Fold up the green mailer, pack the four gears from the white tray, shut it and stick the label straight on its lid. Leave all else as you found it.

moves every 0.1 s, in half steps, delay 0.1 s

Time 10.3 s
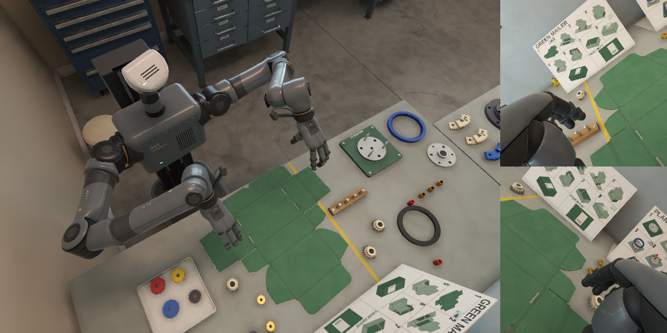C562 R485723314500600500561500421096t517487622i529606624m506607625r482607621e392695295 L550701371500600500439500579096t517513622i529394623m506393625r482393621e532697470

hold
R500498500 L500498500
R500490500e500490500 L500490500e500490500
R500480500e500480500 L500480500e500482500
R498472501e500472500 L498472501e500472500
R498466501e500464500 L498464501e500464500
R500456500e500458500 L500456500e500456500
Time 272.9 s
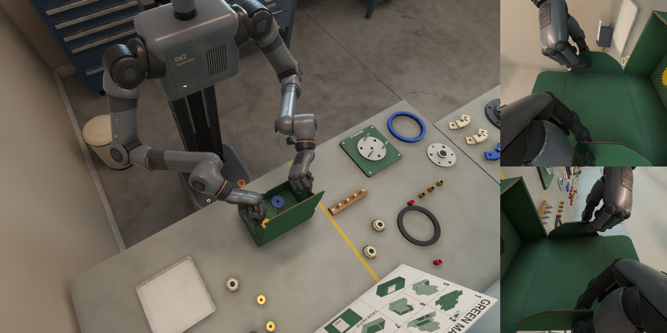C562 R511711313534564432594474523000t517537621i524551621m506545563r486543556e396709376 L554710339546564438562526574000t517462621i524447621m506455563r486457556e545708471

R501500502491470516500t501507498i500496499 L499502503511528485500t501491497i499507497
R500500500489470517500t501503500i500500501 L500504500512530482500t501489497i499508497e564444499
R495504508488474509500t500502500i500501501 L495508508503526486500
R486510520490482495500m500500501r500500501 L489512521491520493500
R479516529488486485500t500506498i500498499 L482518532481514496500
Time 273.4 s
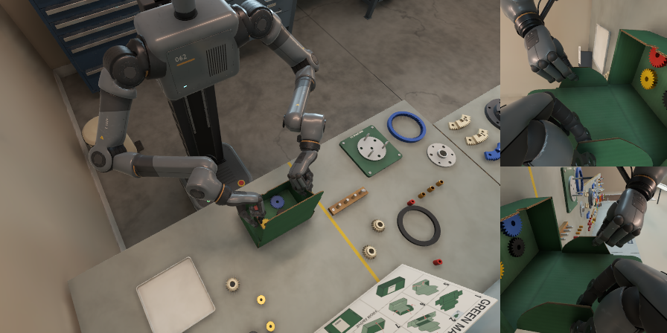C562 R511712314544562435588487547000t517535623i524552623m506545563r486543556e389698363 L553711340539561432581513558000t517462622i524447623m506455563r486457556e559697472

R478520532487488483500 L481520535480512497500t502488496
R481522529487490483500t501508498i500497499 L482524531480510497500
R483526524488490485500t501509498i499496499 L487528527481510496500
R484530521488490485500t502510497i500494498 L488532524483510496500
R486534520488492485500t502511496i499492496 L487534522483508494500
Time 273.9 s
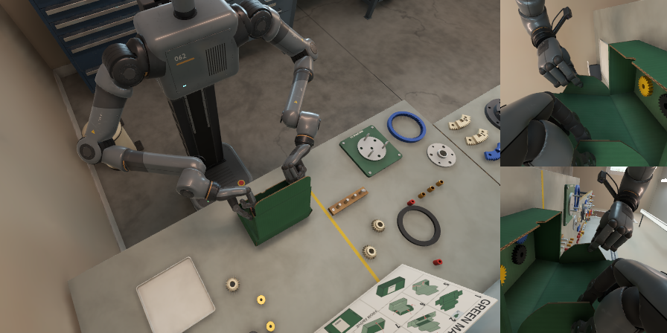C562 R507716322558546433580481557000t516536623i524552623m506545564r486543557e378697370 L548716348534546418587519546000t517462622i524447623m506455563r486457556e558694484

R488538518489492487500t502512496i499490496 L489536521483508494500
R487540516487492488500t503512496m500500499 L492538518483508494500
R488540513487492488500i499491496 L496538517484508493500
R489542511488492490500 L496538517484508493500t502489496i499510495
R488544507486492491500 L498538516484508493500e525470488
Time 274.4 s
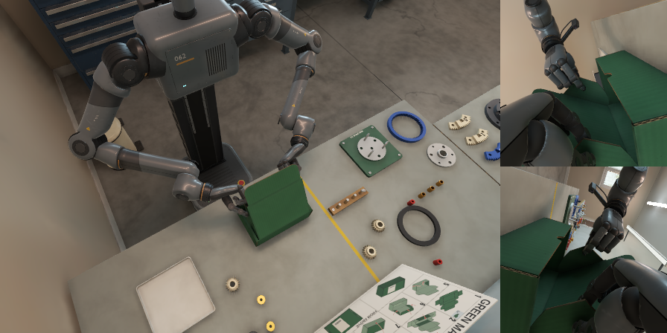C562 R503724327568530433573479565000t515537622i524551623m506545563r486543557e372695373 L546724353530530410591520537000t517461622i524446623m506455563r486457556e562688490

R490544506486492491500 L499538513484508493500e523478482
R493534503491494493500 L499526509488506496500e514488486
R496520501 L499512503495504498500e505496492
hold
hold
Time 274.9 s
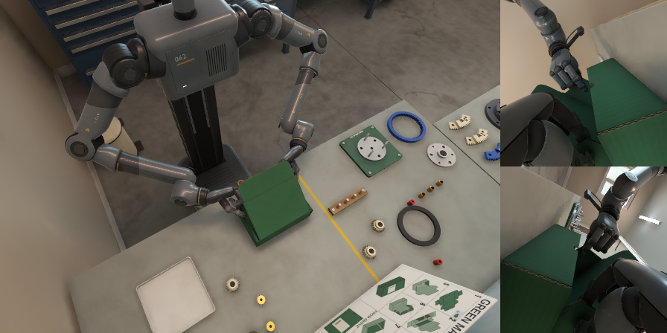C562 R501730328573519434569480570000t515538622i524552623m506545563r486543557e371693371 L545731356527520406593520531000t517461622i524447623m506455563r486457556e566683487

Rt505510497i499490495r500500499 Lt503491497
R502506499 Lt501496499i499505498
Lt499500500i500499500
Lt500501500
Lt500501500i500498500
Lt500502500i500498500
Lt500502499i500497500
L500500500t500511500i501489501m500501505r500502504
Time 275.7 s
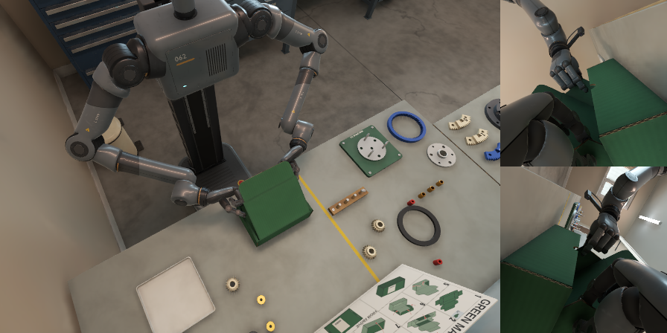C562 R501730328573519434569480570000t515538622i524552623m506545563r486543556e371693371 L545730355527520406593520531000t517465623i524444623m506455563r486457556e566683487

Lt500513501i501489502m500500506r500501505
Lt500513501i501491501m500499507r500501505
Lt500507501m500500506r500501506
Lt500501500i500498500m500501505
Lt500498500i500498500r500501504
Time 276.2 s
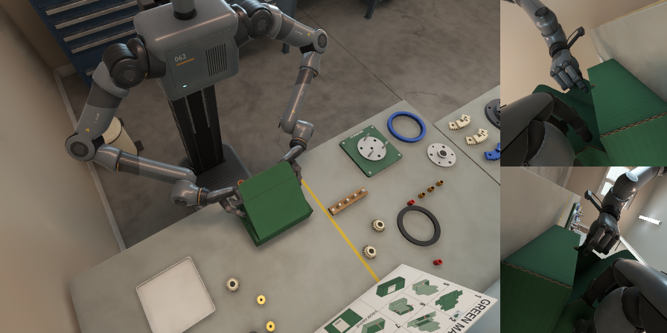C562 R501730328573519434569480570000t516538622i524552623m506545563r486543556e371693371 L545730355527520406593520530019t517480623i525432624m506456572r487459564e566683487

Rt505509497 L496496512m500500502
L488488535500502500500t500499500i500498500
L490484551500504500500
L500484556t500501500
L519486550
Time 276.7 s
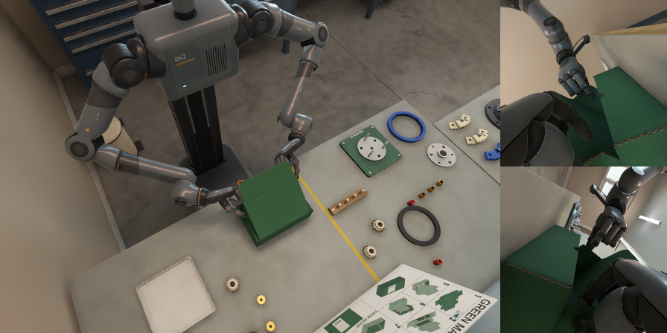C562 R501730328573519434569480570000t516538622i524552623m506545563r486543556e371693371 L543728363525520405594519529018t517477623i526430625m506456575r487460566e566680492

L541488544i500499500
L556486530505500502500t500501500
L563484514516498507500
L561482492525496510500
L553484475532496511500
